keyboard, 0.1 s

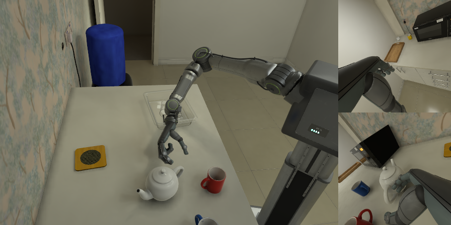R 93 885 822, 56 49 -67, -82 18 -55, 66, tips 17 14 148, 28 97 149, 7 98 149, -12 48 79, -26 46 71. L 817 461 256, 0 100 0, 60 0 80, 114, tips 18 13 147, 25 -124 148, 5 -124 149, -15 -125 145, -33 -123 122. Camera 994, 4 61 79, 100 -6 0

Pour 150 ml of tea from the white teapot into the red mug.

R> d2 f2 s2 e3 l3
